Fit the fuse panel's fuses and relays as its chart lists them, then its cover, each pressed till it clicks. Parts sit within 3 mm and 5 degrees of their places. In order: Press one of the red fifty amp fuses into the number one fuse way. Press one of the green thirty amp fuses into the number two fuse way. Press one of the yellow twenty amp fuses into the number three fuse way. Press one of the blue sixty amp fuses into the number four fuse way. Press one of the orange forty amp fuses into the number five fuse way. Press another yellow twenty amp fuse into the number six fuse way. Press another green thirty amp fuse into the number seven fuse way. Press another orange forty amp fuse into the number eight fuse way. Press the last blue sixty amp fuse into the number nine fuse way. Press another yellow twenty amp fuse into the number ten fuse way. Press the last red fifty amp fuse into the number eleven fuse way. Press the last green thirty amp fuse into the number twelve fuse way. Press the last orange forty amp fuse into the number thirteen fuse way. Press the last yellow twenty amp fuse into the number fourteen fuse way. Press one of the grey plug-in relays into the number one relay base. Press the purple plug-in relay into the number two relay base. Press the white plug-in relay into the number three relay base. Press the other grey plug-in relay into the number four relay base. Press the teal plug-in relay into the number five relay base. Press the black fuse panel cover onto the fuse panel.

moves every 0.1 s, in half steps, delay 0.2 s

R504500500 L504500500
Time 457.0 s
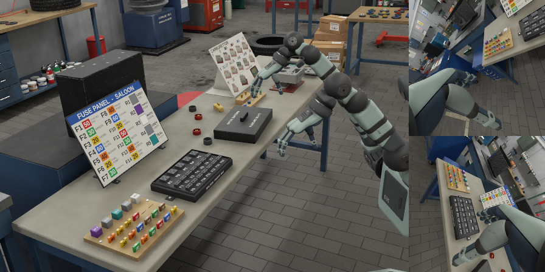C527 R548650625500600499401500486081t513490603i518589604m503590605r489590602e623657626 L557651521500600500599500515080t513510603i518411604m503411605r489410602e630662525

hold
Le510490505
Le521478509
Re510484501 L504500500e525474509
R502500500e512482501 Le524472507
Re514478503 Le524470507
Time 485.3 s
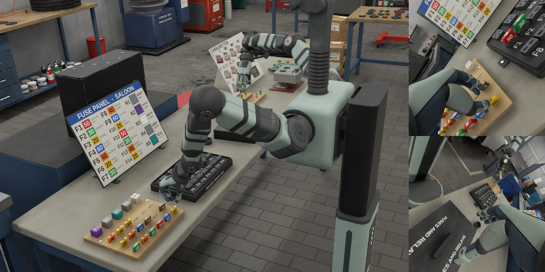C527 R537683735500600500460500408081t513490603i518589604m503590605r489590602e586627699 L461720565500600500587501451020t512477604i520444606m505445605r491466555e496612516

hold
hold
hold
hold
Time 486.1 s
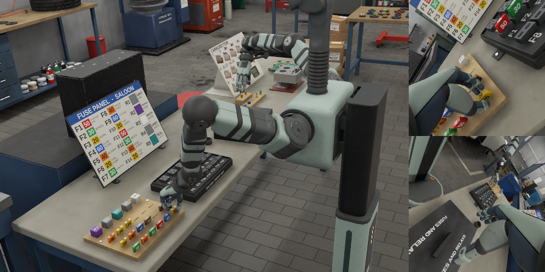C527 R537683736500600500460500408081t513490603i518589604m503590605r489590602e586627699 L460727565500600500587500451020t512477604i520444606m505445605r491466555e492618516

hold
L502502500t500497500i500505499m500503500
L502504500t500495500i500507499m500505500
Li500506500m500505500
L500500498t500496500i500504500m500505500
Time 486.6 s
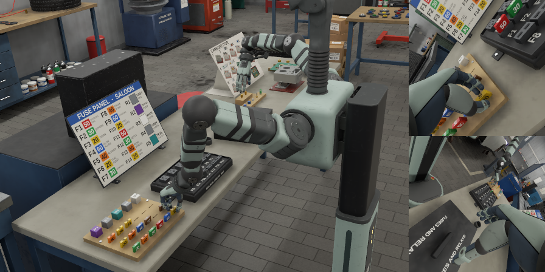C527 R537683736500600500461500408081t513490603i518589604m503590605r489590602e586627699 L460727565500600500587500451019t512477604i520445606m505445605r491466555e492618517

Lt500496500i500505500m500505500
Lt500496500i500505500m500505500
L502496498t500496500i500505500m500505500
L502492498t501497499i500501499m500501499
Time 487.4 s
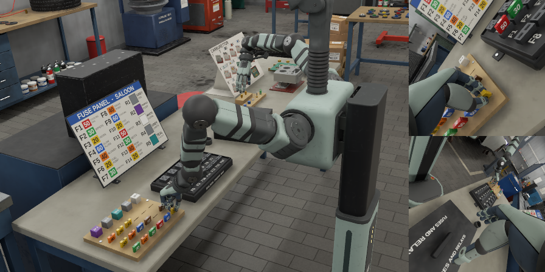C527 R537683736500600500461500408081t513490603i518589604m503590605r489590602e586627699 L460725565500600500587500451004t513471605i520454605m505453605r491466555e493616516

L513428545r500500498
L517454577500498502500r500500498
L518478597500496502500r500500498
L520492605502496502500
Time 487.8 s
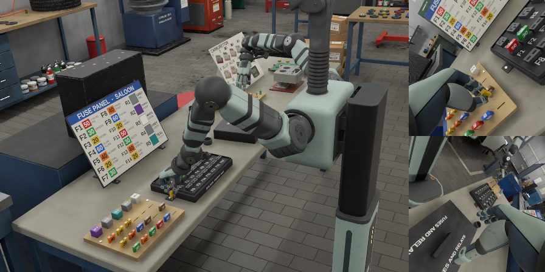C527 R537683735500600500461500408081t513490603i518589604m503590605r489590602e586627699 L461709569499600500587501451002t513469604i520454606m505454605r491466552e501604519

L522498605i498509496r500499498
L524498603502498502500
L524496601504498504500
L522498601504496504500r500499498e514514595
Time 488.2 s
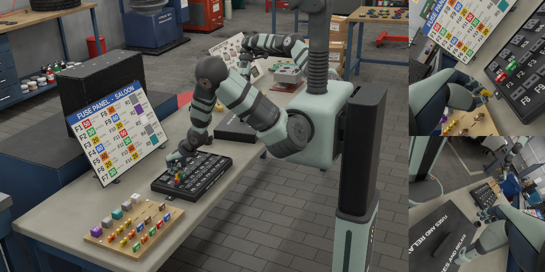C527 R537684736500600500461500408081t513490603i518589604m503590605r489590602e586627699 L465706592498600501588502453002t513469604i520454606m505454605r491466550e501599544

L519512591
L517528577502498502500
L511542545
L505546514
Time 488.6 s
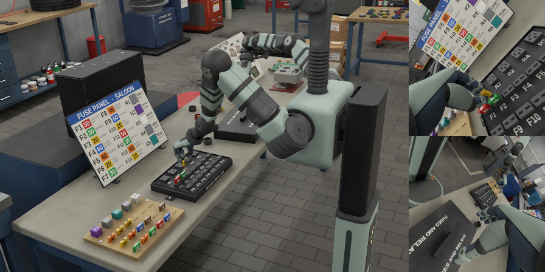C527 R537683736500600500461500408081t513490603i518589604m503590605r489590602e586627699 L470707614496600502589505455002t513469604i520455605m505454605r491464548e505601565

L500528498
hold
hold
hold
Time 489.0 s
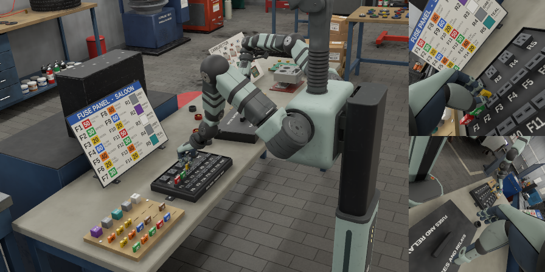C527 R537683736500600500461500408081t513490603i518589604m503590605r489590602e586626699 L471715620495600503589505455002t513469604i520455605m505454605r491464547e504608574

hold
hold
hold
hold
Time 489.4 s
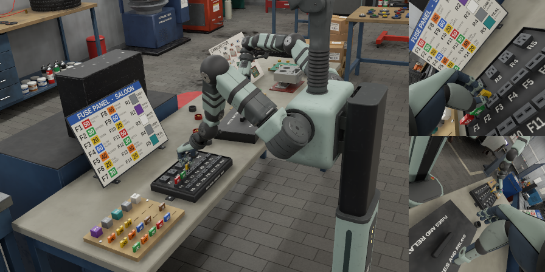C527 R537683736500600500461500408081t513490603i518589604m503590605r489590602e586627699 L471715620495600503589506455002t513469604i520455605m505454605r491464547e504608574

L500498496
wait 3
L502502498500502502500
L504506498498504502500
L504508496498504502500
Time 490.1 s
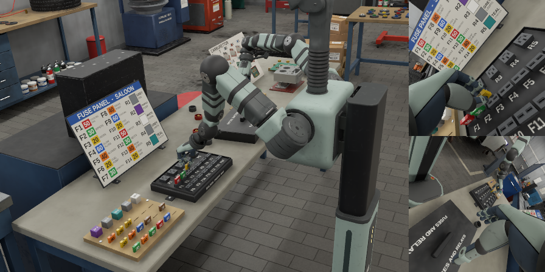C527 R537683736500600500461500408081t513490603i518589604m503590605r489590602e586627699 L471715620495600503589506455002t513469604i520455605m505454605r491464547e503608574

L502510498
L500514498
L500514498
L502510496
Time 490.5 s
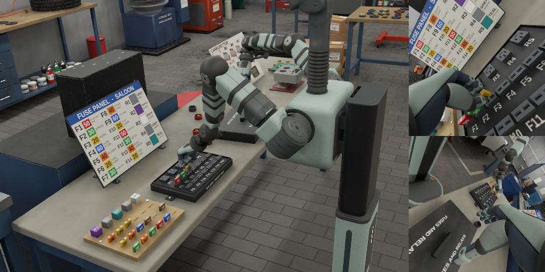C527 R537683736500600500461500408081t513490603i518589604m503590605r489590602e586627699 L471717620494600502588507453002t513469604i520455605m505454605r491464547e503609575

hold
hold
hold
L502516496t504472486i497514494m499514492
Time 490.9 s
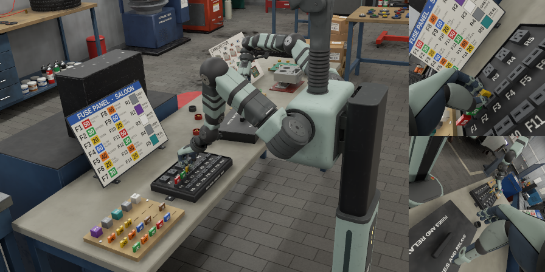C527 R537683736500600500460500408081t513490603i518589604m503590605r489590602e586627699 L471718620493600502588507453002t512469604i520455605m505454605r491464547e503610576

L502524496t507459471i495521488m498521485
L502526496t508455465i492523486m498523483
L502528494
L502526494t509456465i493524485
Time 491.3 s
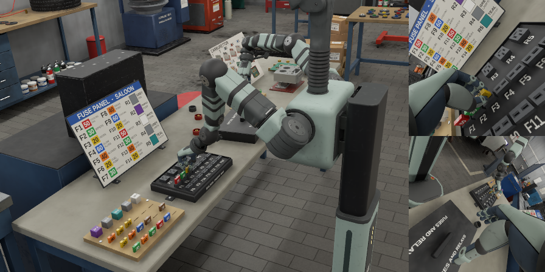C527 R538683736500600500461500408081t513490603i518589604m503590605r489590602e586627699 L471720620493600503588507453001t513468604i522455605m505455605r491464547e502611576

hold
hold
hold
L502508496t506464477i495519490m498518489
L502498494t502486495i498507497m499507497
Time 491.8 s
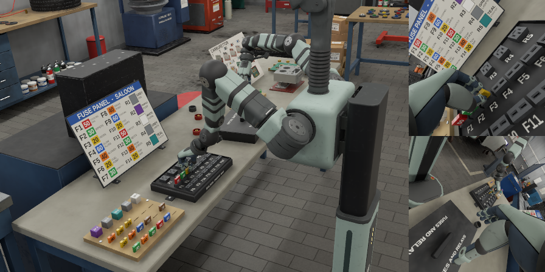C527 R538683736500600500461500408081t513490603i518589604m503590605r489590602e585627699 L471721620493600503588508453000t512468604i520455605m505454605r491464547e502613577

L502496496t500501500i499500500m499500500
L502492496i500499500m500500499
L502476494t500500499m501499499
L499458490i500499499
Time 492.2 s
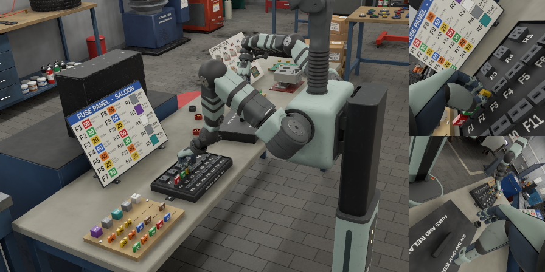C527 R537684736500600500461500408081t513490603i518589604m503590605r489590602e586627699 L471720620494600502588506453003t512470604i520454605m505454605r491464547e502612576

L494452464t500501499i500498499m500498499
L486460433500500498500t500505500i500494500m500494500r500501502
L479480411t500507501i500492501m500493501r500501504
L476496401500502496500m500494501r500502505
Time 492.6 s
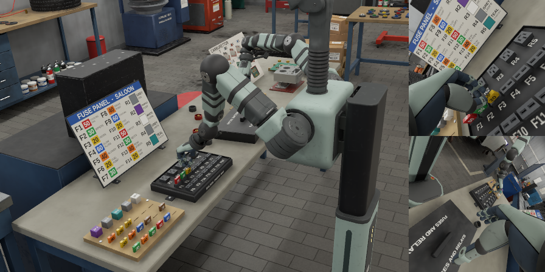C527 R537683736500600500461500408081t513490603i518589604m503590605r489590602e586626699 L471713617494600502588507453005t512470603i520452605m506452604r491464547e504606571

L476504399r500501505
L476502401498502498500i500499500r500501504
L476502401498502498500r500500503
L476502399500500496500
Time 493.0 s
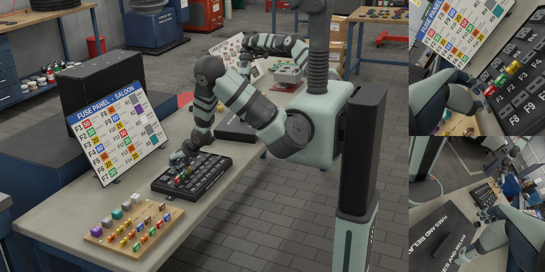C527 R537683736500600500461500408081t513490603i518589604m503590605r489590602e586627699 L465711597496600502588505452019t512477604i520445606m505445605r491466552e499602552

L476504397500500496500e501518388
L476504399e510520393
L476506401498502498500
L476512407498502498500
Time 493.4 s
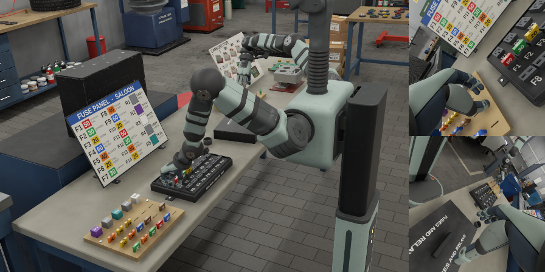C527 R537683736500600500461500408081t513490603i518589604m503590605r489590602e586627699 L460712576498600501588502452020t512477604i520445605m505444605r491466555e498604528

L484538435
L494564466
L497564486
L498546496
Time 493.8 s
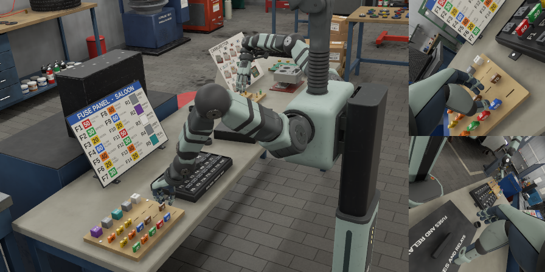C527 R537683736500600500461500408081t513490603i518589604m503590605r489590602e586627699 L456716557499600501587501451020t512477604i520445605m505444605r491466555e500610511

L502524500500500500500
L504506500
hold
hold
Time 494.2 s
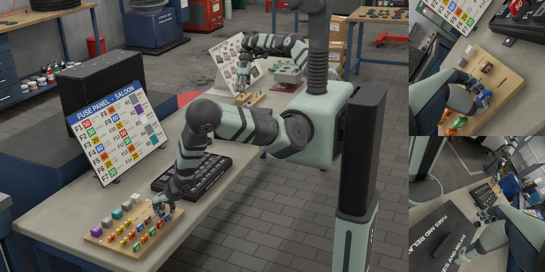C527 R537683736500600500461500408081t513490603i518589604m503590605r489590602e586627699 L455727556500600500587500451020t512477604i520445605m505444605r491466555e494618511

hold
hold
hold
L502498500
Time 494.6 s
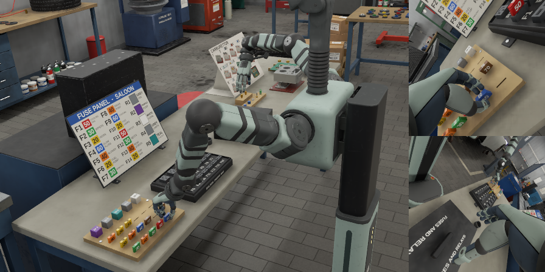C527 R537683736500600500460500408081t513490603i518589604m503590605r489590602e586627699 L455727556500600500587500451020t512477604i520445605m505444605r491466555e494618511

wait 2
L502500500
hold
Lt501497500i500504500m500504500
L502502498t501495500i500506500m500505500
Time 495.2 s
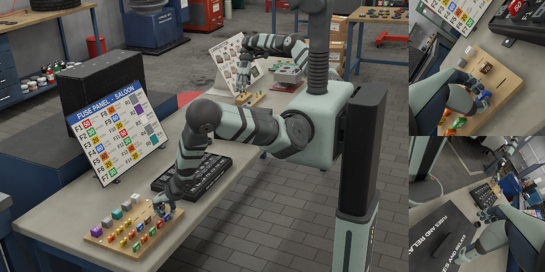C527 R537683736500600500461500408081t513490603i518589604m503590605r489590602e586627699 L455727556500600500587500451020t512477604i520445605m505444605r491466555e494618511

Lm500505500
Lt500496500i500506500m500505500
Lt500496500i500506500m500505500
Lt500496500i500506500m500506500
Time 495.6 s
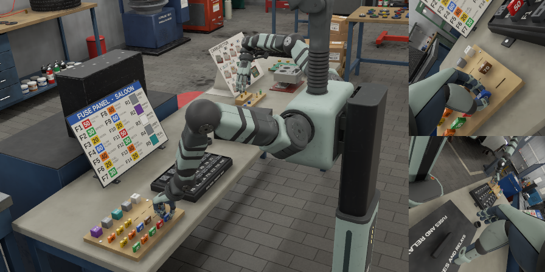C527 R537683736500600500461500408081t513490603i518589604m503590605r489590602e586627699 L455727556500600500587500451011t513473604i520450606m505449605r491466555e494618511

Lt500496500i500506499m500506499
L502496498t500497499i499503499m500502499
L502486498t501490497i498505498m499503498r500500499
L502468498t502483494i498507497m499506497r500500497
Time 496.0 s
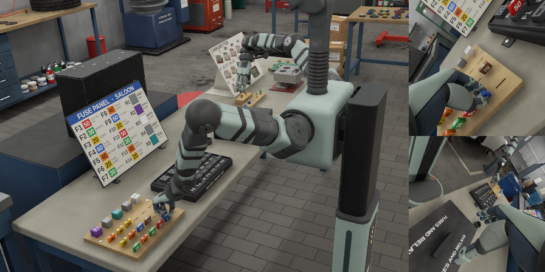C527 R537683736500600500461500408081t513490603i518589604m503590605r489590602e586627699 L455727556500600500587500451005t513472605i521455606m506454606r491466555e494618511

L502442500t502482493i498509496m499507496e528460496
L504418502t502482493i498510496m499509496e544442499
L509418523r500500498e539440520
L519438555r500500498
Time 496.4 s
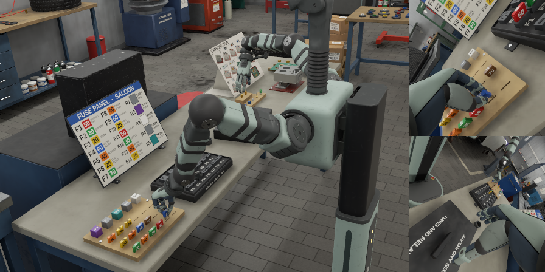C527 R537683736500600500461500408081t513490603i518589604m503590605r489590602e586627699 L455721556500600500587500451003t513470604i521455606m505454605r491466553e498613510

L525462583500498502500r500500498
L526484595
L528496599r500499498
L530498598502498502500
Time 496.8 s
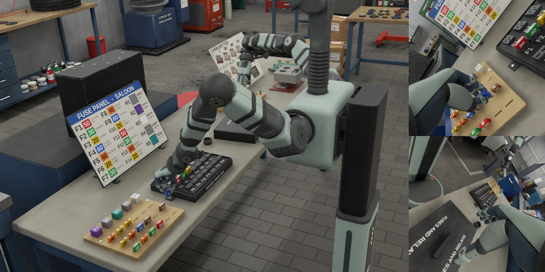C527 R537683736500600500460500408081t513490603i518589604m503590605r489590602e586627699 L458707567499600501587501452002t513470604i521456606m504454606r491466551e503602519

L532498598
L532498598502498502500r500499498
L532498596502498502500
L530496596502498502500
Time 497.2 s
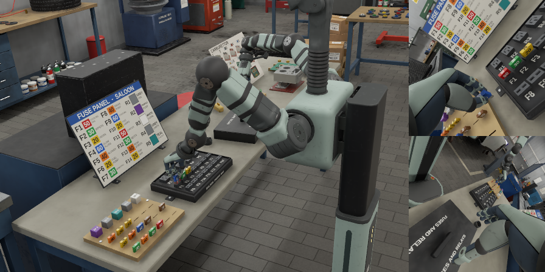C527 R537683736500600500461500408081t513490603i518589604m503590605r489590602e586627699 L464706588498600501588502452002t513470604i521456606m504454606r491465549e502598542

L530496596502498502500
L530498596502498502500
L527506589502498502500
L525522579502498502500
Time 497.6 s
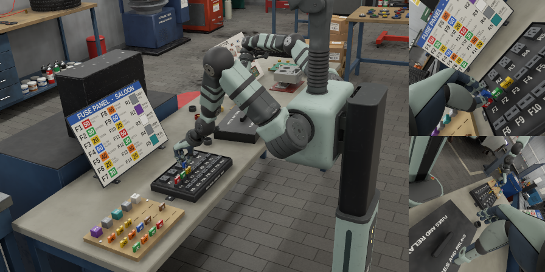C527 R537683736500600500461500408081t513490603i518589604m503590605r489590602e586627699 L471706610496600502589504454002t513470604i521456606m504454606r491464547e507599564

L517536555
L507546524
L502536504
L500516496
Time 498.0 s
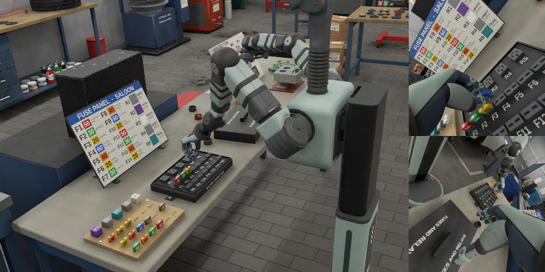C527 R537683736500600500460500408081t513490603i518589604m503590605r489590602e586627699 L476710628495600502589505455002t513470604i521456606m504454606r491464547e511605580

hold
L502498496
Li496510495r500499499
hold
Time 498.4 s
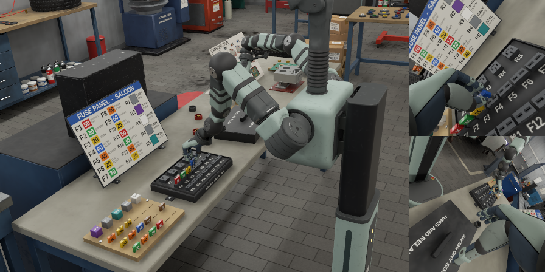C527 R537683736500600500461500408081t513490603i518589604m503590605r489590602e586626699 L476715628495600503589505455002t513470604i521456606m504454606r491464547e510608583

hold
L500498496
hold
L500498496
